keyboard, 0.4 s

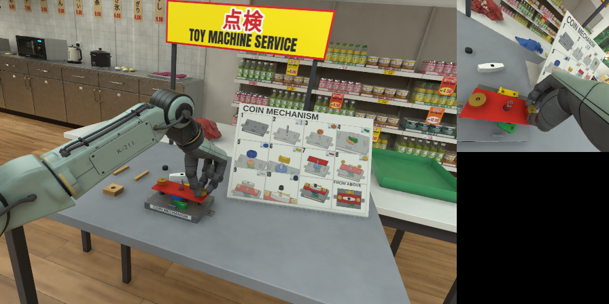R -37 348 634, -1 100 1, 64 0 76, 14, tips 12 39 148, 32 69 149, 7 74 149, -13 52 68. Base. Camera 419, 4 35 93, 99 -10 0

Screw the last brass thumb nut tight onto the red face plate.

> d1 r1 e22 x13 thumb 2 0 0 middle 1 -1 -1
